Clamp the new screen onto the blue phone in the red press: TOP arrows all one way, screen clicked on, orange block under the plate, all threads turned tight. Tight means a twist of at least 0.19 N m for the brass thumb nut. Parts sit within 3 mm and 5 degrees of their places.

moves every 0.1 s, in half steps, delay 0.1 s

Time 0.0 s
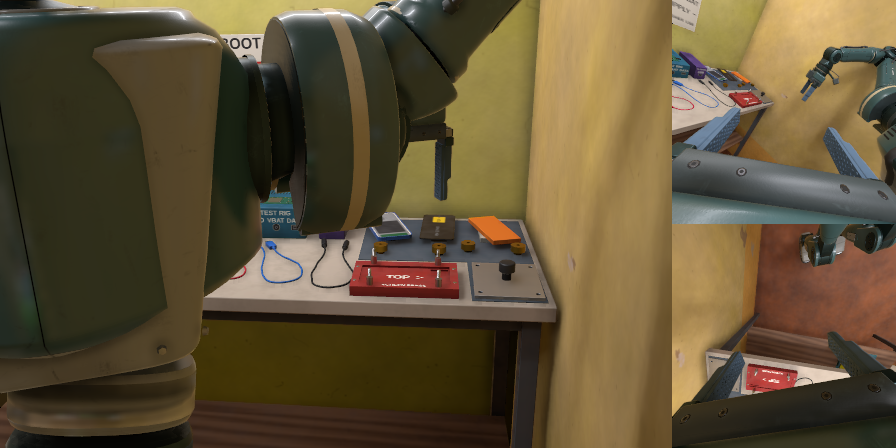C518 R517562461500600500404500471110e557472408 L402548456595506531531468411110e341580374

hold
R500496500 L500496500
R500482500e500482500 L500482500e500482500
R500464500e500464500 L500464500e500464500
R500452500e500454498 L500452500e498452500
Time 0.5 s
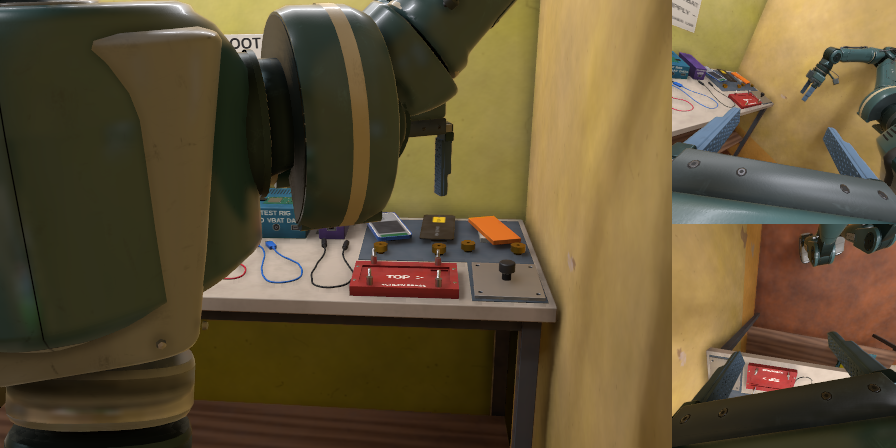C518 R517559462500600500404500471110e557471408 L402545456595506531531468411110e341579374

R500448500e501456496 L500450500e497454503
R500450500e501456496 L500450500e499456502
R500456500e500456500 L500456500e500458500
R500460500e500458502 L500460500e502458500
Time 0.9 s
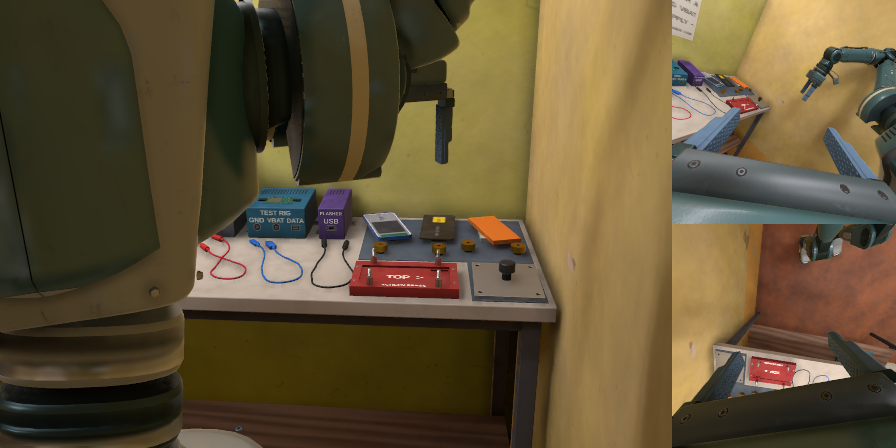C518 R517549461499600500404500471110e557461407 L402535456595506531531468411110e341569375

R500462500e500458502 L500460500e501458498
R500470500e499460506 L500468500e503462495
R500484500e499474506 L500484500e503476495
hold
